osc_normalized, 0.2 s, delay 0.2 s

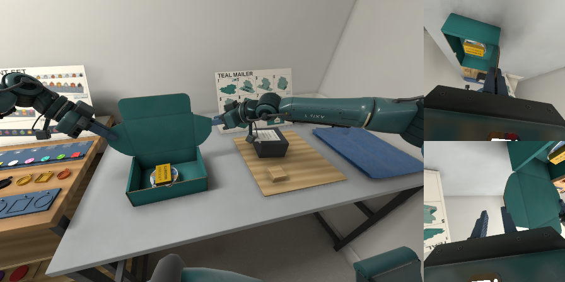R 601 -140 171, 65 57 -50, -66 75 0, 29. L 573 194 175, 5 -65 -76, 100 7 1, 2. Base. Camera 114 -20 460, 77 -18 -61, -22 -97 0

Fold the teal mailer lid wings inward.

[-0.079, -0.007, 0.005, -0.003, -0.001, -0.003, 0.12, -0.061, -0.029, 0.000, 0.003, 0.005, 0.398, 0.99, 0.000, 0.000, 0.000]
